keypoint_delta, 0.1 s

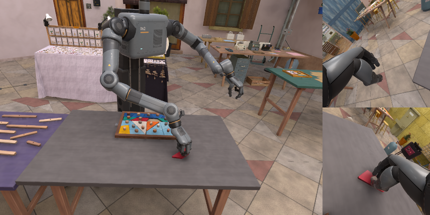R 150 643 704, -1 100 0, 62 1 -78, 15, tips 17 31 124, 25 63 125, 6 62 125, -13 40 67. L 548 523 1156, 1 100 -1, -85 1 53, 27, tips 17 -25 123, 25 -68 125, 6 -69 125, -13 -40 67. Base. Camera 674, 3 49 87, 100 -6 0

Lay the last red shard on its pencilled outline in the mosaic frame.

R500507500510500488491500512t500505500i499494500m500494500r500500500 L500500500t500500500i500499500m500499500r500500499 B500500500
